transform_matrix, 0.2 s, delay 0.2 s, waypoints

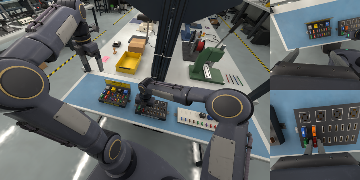R 370 176 50, 0 0 -100, 27 -96 0, 16. L 299 457 337, 0 0 -100, 0 -100 0, 110. Base. Camera 39 43 650, 56 34 -76, 52 -85 0
right matrix: 0.964 0.267 -0.002 0.370 0.267 -0.964 0.001 0.176 -0.002 -0.001 -1.000 0.050; gripper: 0.016
left matrix: 1.000 0.000 -0.002 0.299 0.000 -1.000 -0.002 0.457 -0.002 0.002 -1.000 0.337; gripper: 0.110
base: 0.000 0.000 0.000

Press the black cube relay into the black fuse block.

right matrix: 0.961 0.275 -0.001 0.370 0.275 -0.961 -0.002 0.174 -0.001 0.001 -1.000 0.068
left matrix: 1.000 0.000 -0.001 0.298 0.000 -1.000 -0.001 0.455 -0.001 0.001 -1.000 0.338
base: 0.000 0.001 -0.001
